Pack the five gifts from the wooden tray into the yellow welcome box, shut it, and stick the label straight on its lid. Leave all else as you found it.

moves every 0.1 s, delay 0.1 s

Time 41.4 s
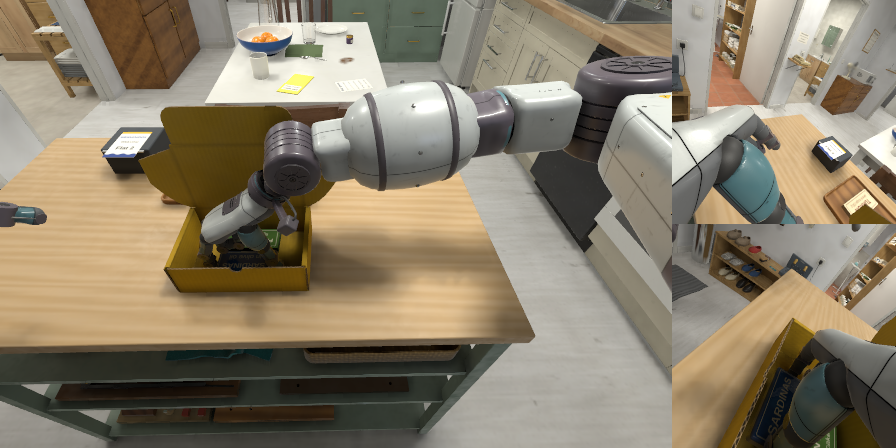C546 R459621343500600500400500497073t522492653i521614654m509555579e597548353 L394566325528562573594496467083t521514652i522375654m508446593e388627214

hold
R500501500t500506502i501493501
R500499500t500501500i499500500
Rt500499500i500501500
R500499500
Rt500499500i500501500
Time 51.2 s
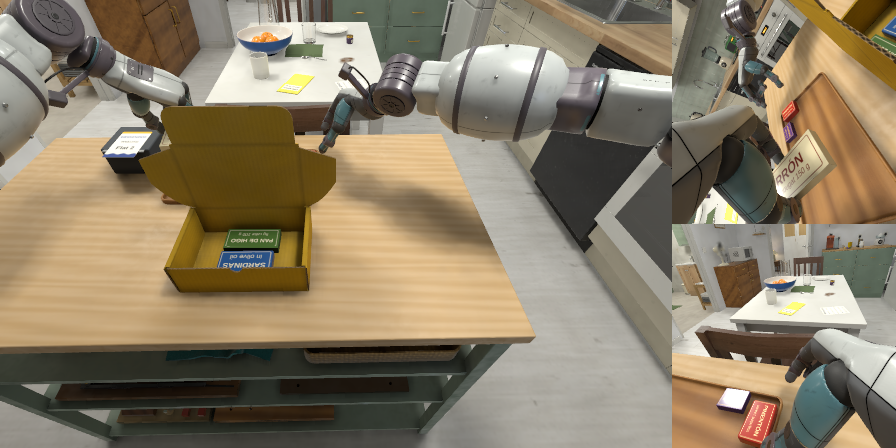C546 R496604429442582499500501600054t521507653i522607654m509555593e624546340 L416585410489591540403498477032t522478653i522406655m509445579e382557279

L492459467500482499500e469485468
L493464461500482498500e469486465
L495472456500482498500e469489461
L497478452500482498500
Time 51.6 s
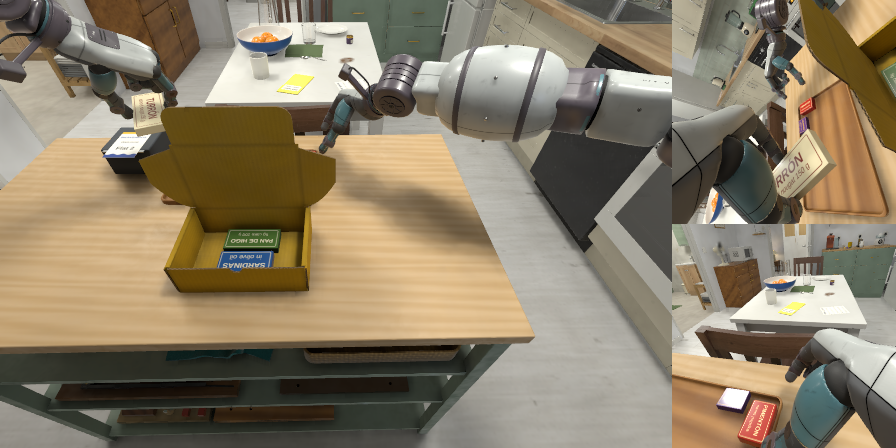C546 R496604429442582499500501600054t521508653i522608654m509555593e624546340 L413570398480591537411499455032t522478653i522406655m509444579e368551266

L499486448499483498500
L500492446499484498500
L502497446500485499500
L504500447500486499500e481496460
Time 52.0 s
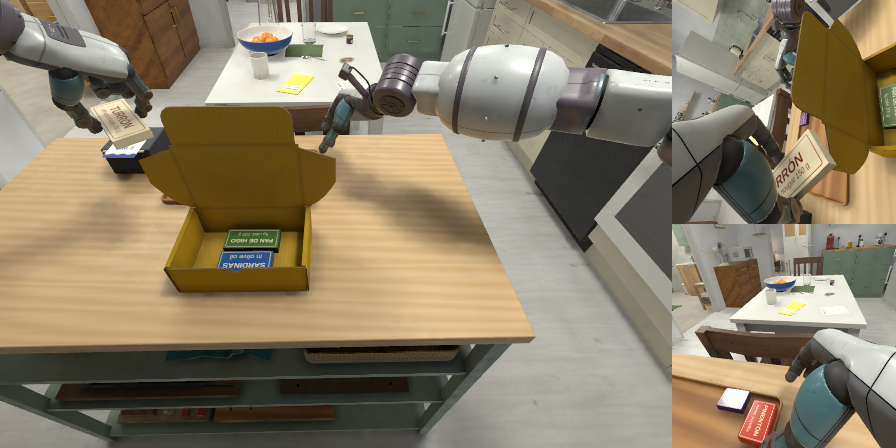C546 R496604429442582499500501600054t521508653i522608654m509555593e624546340 L412563373472591531427501432032t522478653i522406655m509444578e357548249

L509505448499485499500
L514509451499483499500
L522515458499481499500
L529520467498481499500
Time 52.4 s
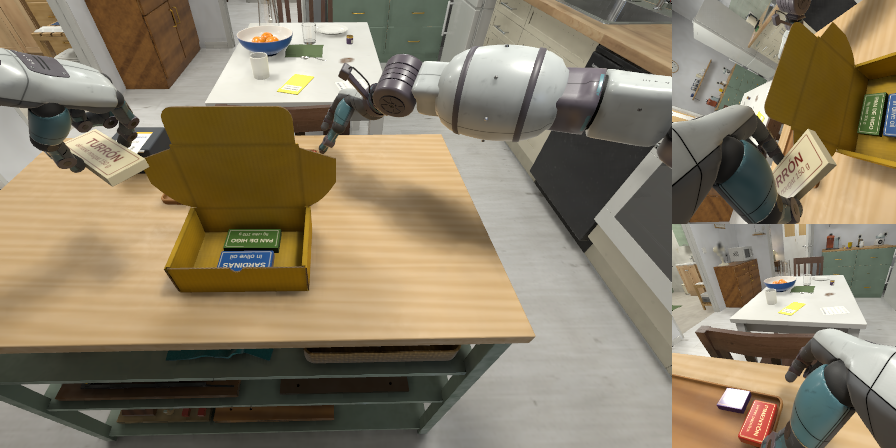C546 R496604429442582499500501600054t521508653i522608654m509555593e624546340 L416565352467591525445502417032t522478653i522406655m509444578e351548234

L537526478498481500500
L542529488498482501500e515510536
L546531497499483501500e523513547
L546532503499484501500e530517553
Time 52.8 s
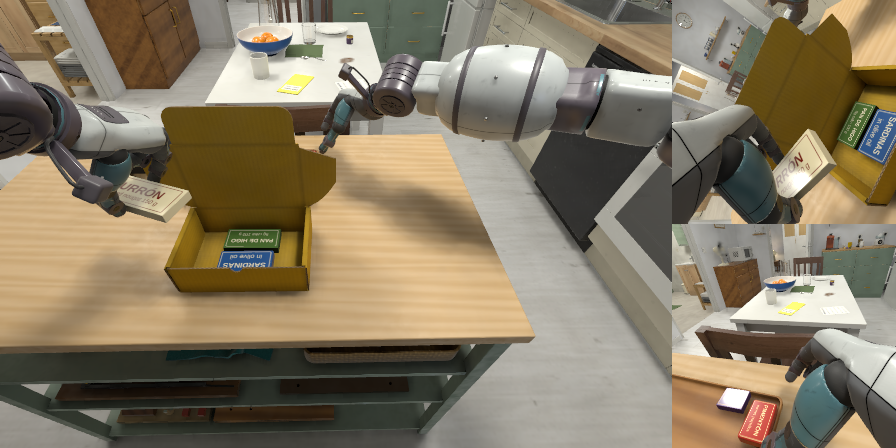C546 R496604429443582499500501600054t521508653i522608654m509555593e624546340 L429575343462591515466501406032t522478653i522406655m509444578e354551240

L547533506499485501500e535518555
L546532508499486501500e538518553
L544529508499487501500e540518549
L540528507499488502500e540518543
